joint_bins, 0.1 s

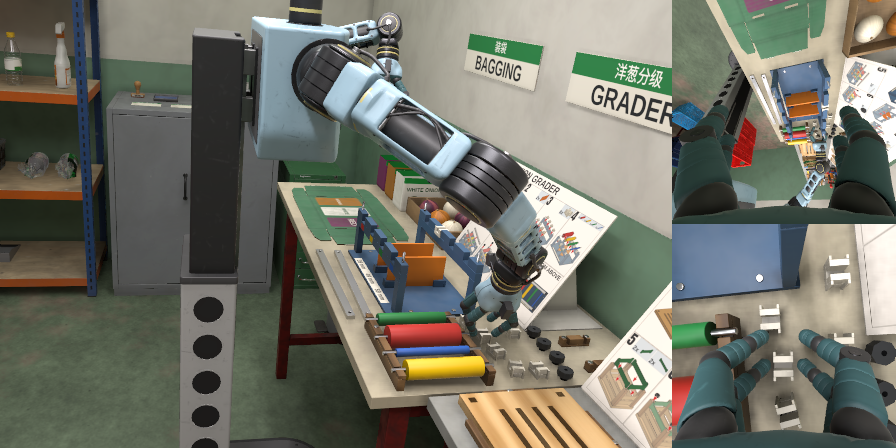R joints 63 49 -104 89 94 -39 36, 441 -163 28, 3 42 -90, 100 -8 0, 30, tips 19 -23 131, 19 23 131, -19 23 131, -19 -23 131. L joints 138 100 -122 115 -67 104 11, 334 369 360, -8 -38 -92, 98 -21 0, 112, tips 19 66 131, 19 -66 131, -19 -66 131, -19 66 131. Torso joints 812. Base. Camera -126 -1148 620, 22 91 -35, 98 -20 10

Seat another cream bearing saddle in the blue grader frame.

128 128 128 128 128 128 128 65 128 130 128 128 126 128 128 126 128 128 129 128 128 128 128 128 128 128 128 255 128 128 128 128 128 128 128 128 128 128 128 128 128 128 128 128
